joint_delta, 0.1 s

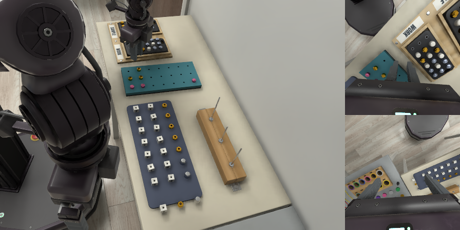R joints -20 126 25 119 -73 29 138, 406 -325 258, 0 0 -100, 0 100 0, 110. L joints 94 53 -114 117 -70 -7 127, 394 216 51, 0 0 -100, 43 90 0, 21. Torso joints 730. Base. Camera 496 -490 693, 4 60 -80, 99 8 12

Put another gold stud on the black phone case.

R501499500501500500500500 L486439517476496504535500 B500500500
